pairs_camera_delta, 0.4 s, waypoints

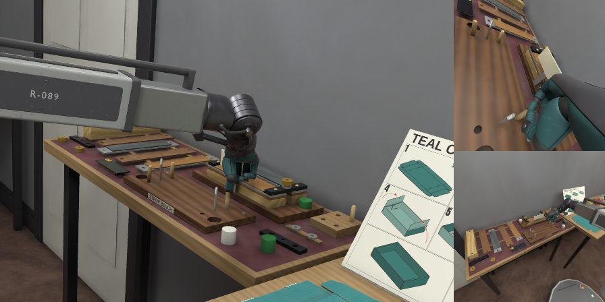R 6 94 1363, -11 96 25, 11 -24 96, 0, tips 17 42 101, 20 51 100, 7 34 83, -8 30 75, -17 31 66. Base. Camera 527, 9 -96 -28

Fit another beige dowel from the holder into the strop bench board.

position x=-1 y=+13 z=+4 rotation rx=-0.2 ry=-0.1 rz=-0.1 grip=+1 thumb thumb_x=+2 thumb_y=+8 thumb_z=-2 index index_x=+2 index_y=-7 index_z=-4 middle middle_x=+0 middle_y=-2 middle_z=-7 ring ring_x=+0 ring_y=-2 ring_z=-6 little little_x=+1 little_y=-1 little_z=-7 | base forward=+0 left=+0 turn_left=+0.0
